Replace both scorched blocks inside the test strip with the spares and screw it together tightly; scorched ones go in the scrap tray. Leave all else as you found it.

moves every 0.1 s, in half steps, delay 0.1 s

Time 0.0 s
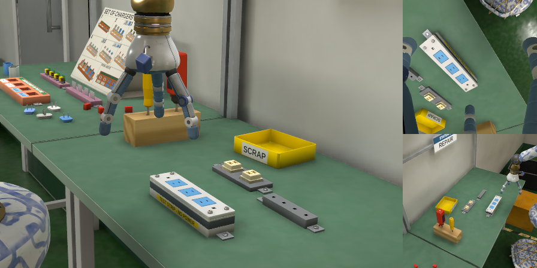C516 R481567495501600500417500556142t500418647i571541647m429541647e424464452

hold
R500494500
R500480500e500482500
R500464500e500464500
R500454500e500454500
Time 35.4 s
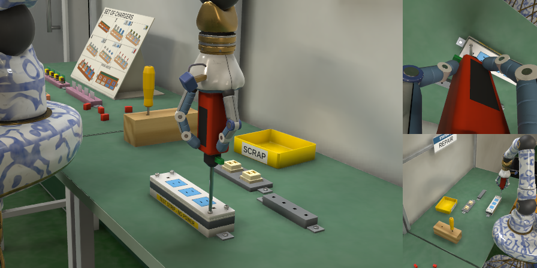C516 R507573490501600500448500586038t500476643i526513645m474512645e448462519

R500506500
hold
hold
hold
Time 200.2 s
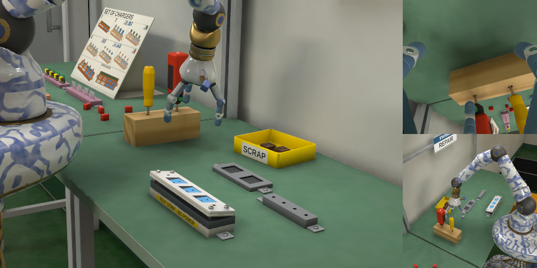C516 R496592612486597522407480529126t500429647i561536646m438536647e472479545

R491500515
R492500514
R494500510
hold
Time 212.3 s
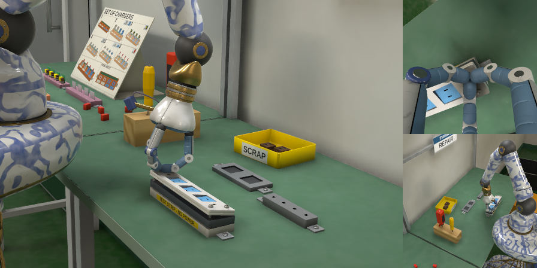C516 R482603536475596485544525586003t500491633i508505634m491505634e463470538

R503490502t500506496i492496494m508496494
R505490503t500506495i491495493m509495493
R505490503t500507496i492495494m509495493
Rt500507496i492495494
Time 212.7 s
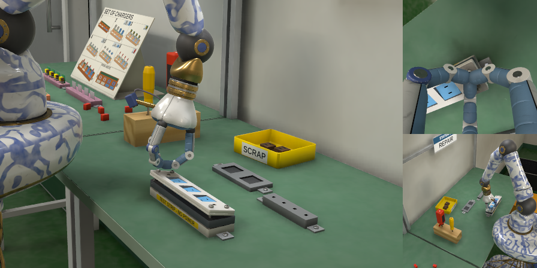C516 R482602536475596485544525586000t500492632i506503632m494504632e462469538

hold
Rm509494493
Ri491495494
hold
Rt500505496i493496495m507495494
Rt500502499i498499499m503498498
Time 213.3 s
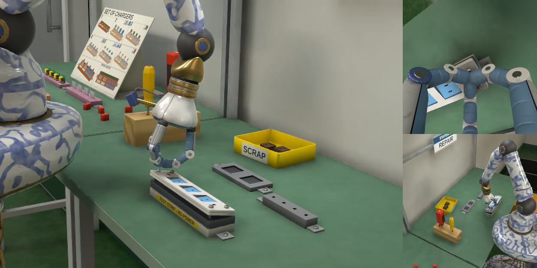C516 R482601536475596485544525586000t500493633i505503632m494504633e462469538

Rm502498498
hold
Rt500502498i498498498
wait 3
R500500500496508500500t500501499i499499499m502498498
R500500500492516502500t500497499i503501499m498501499
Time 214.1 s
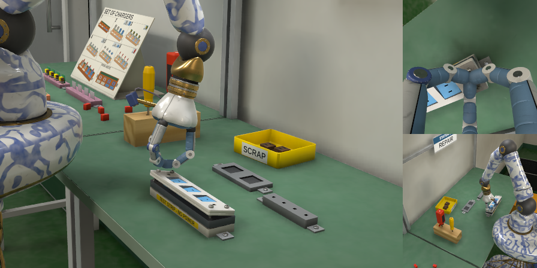C516 R482601536475596485545525586000t500492633i506503632m493504633e462469538

R501498503491520504500t500493500i507504500m493504500
R502498501491522504500t500491500i509505500m492505500
R502500501490522501500i507504501
R500500500490520501500t500497500
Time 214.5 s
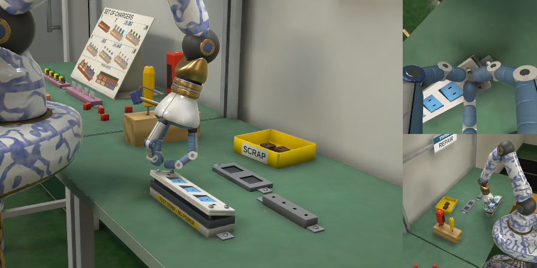C516 R483601536471594482556532576014t500484632i513507632m487507632e463470540

R500500500489520503500i501501500m499501500
R502500501489520503500
R502500501487520502500
R500500500488520500500
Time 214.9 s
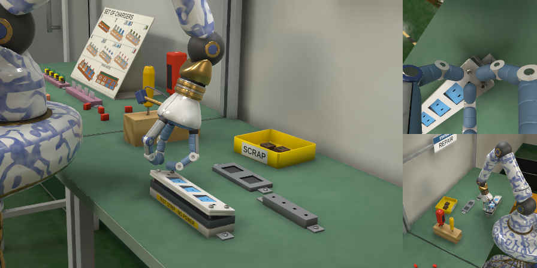C516 R483601537466592480566538564019t500483632i515508632m485509633e465472543

R500500500488518500500
R500500500489518503500
R502500501489516503500
R502500501493514500500
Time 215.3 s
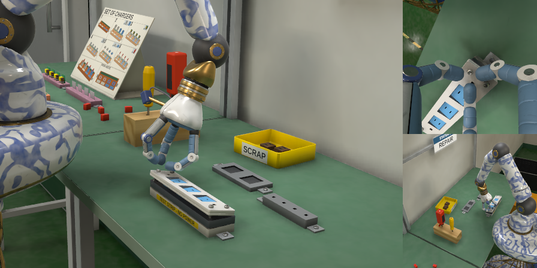C516 R482601537462590477574544551019t500483632i515508632m485509632e466474546

R500498500496508500500
hold
R500500500
hold
hold
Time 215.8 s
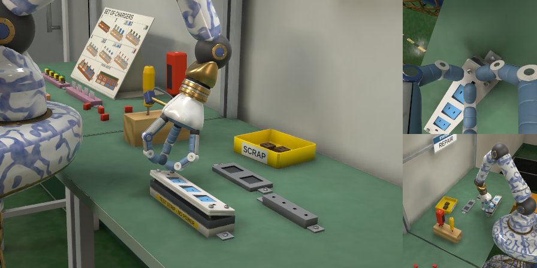C516 R483601537461589476576545546019t500483632i515508632m485509632e467474547

R498504499
R497508498
R494512499
R494510499
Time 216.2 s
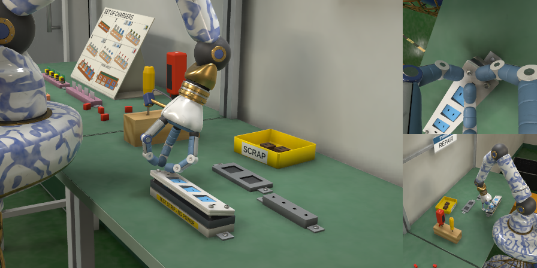C516 R482602536461589476576545546019t500483632i515508632m485509633e467475547

R497506498
hold
R500500500
hold
Rt500503500i498499500m502499500
Rt500505500i496498500m504497500
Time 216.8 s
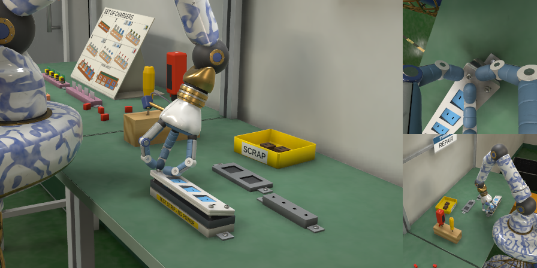C516 R481604536461589476576545546019t500483632i515508632m485509633e468476547

Rt500505500
Rt500504500i496498500m504497500
Rt500504500i496498500m504498500
Rt500504500i496498500m505498500
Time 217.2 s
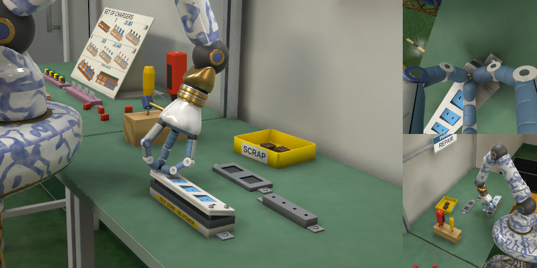C516 R481604536461589476576545546008t500488632i511506632m489506633e468476547

Rt500504500i496498500m505498500
Rt500499500i496498500m500500499
Rt500500499i496498500m500500499
Rt500505497i495497496m506496495
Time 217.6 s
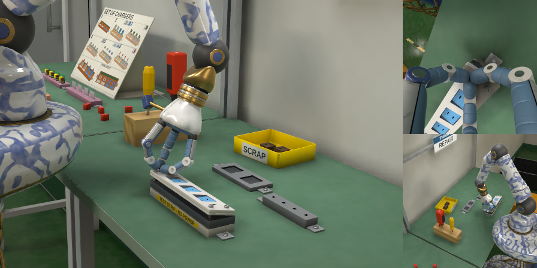C516 R482603536462589476576545546003t500490633i507504633m491505633e468476547

Rt500508495i492495493m511494493
Rt500510493i490494490m513492490
Ri490494491
Rt500511493i489493490m513492489
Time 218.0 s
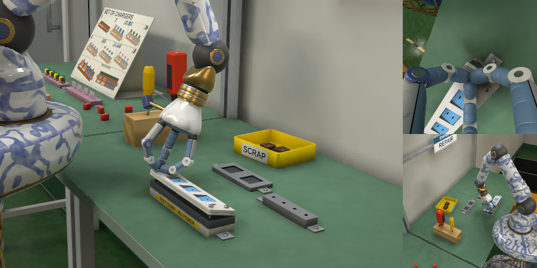C516 R482603536462589476576545546003t500490633i507504633m492505633e468476547

Rt500512492i488493489m515491488
Rt500512491i487492488m515491487
hold
hold
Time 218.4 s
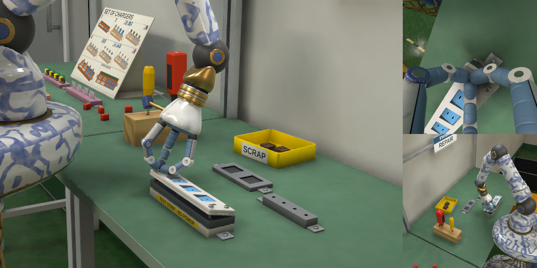C516 R482603536461589476576545546003t500490633i507505633m492505633e468476547

hold
hold
hold
R500500500509480505500
R500500500519458511500
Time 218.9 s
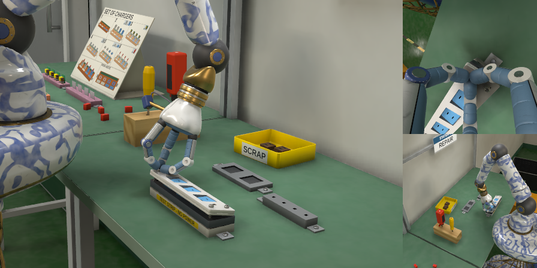C516 R482603536461589476575545548003t500490633i507505633m491505633e468476547

R500500500522450514500t500510492i490493491m514491488
R500500500522450514500t500509493i492494493m512493490
R500500500522450514500
R500500500522452514500i493493493
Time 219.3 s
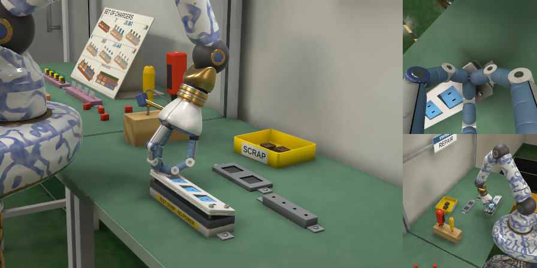C516 R482603536461589476548542577003t500490633i506506633m491504633e468476544

R500500500514470508500i493492493m513495490
R502500501505488503500
hold
Rt500510493i492491492m515496489
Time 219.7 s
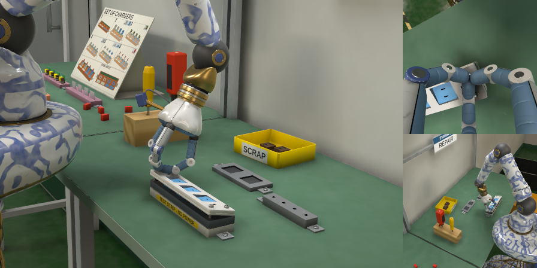C516 R482603536461589476531537588003t500490633i506506633m491503633e469476541

Rt500511492i491490491m516495488
Rt500512491i490489490m517495487
Ri489489489
hold
Rm518495486
hold
hold
hold
Ri490488489m518496486
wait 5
R499498502490524494500
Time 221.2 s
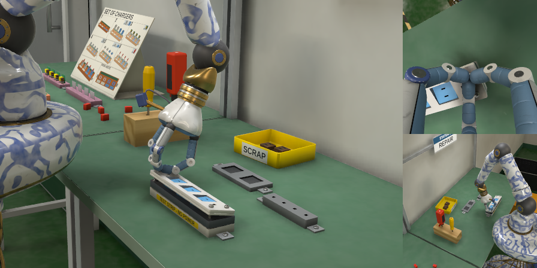C516 R482603536461589476531537588003t500490633i507505633m491503633e469476541

R499498502480548488500
R499498502474558484500
R499498502473560483500
R499496502473560483500
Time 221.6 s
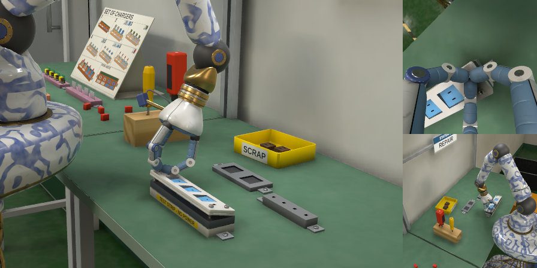C516 R482603536461589477556543571003t500490634i509503633m493505633e468476544

R501496503474560484500e496498518
R500496504474560484500t500512490i486492489m515493487
R500496504474558484500
R500496504483536490500i485493488m514491487
